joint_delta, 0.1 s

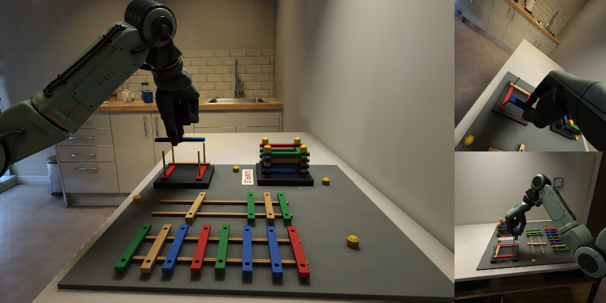R joints -23 18 113 29 -105 -40, 500 294 143, 2 -1 -100, 23 97 0, 1, tips 19 42 148, 21 70 150, 9 54 75, -14 52 68. Torso joints 690. Base. Camera 605 -366 284, 2 96 -26, 100 -3 -2

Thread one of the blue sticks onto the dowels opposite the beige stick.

R482514468515506476499t501510496i502490497m500500500r500500500 B500500500
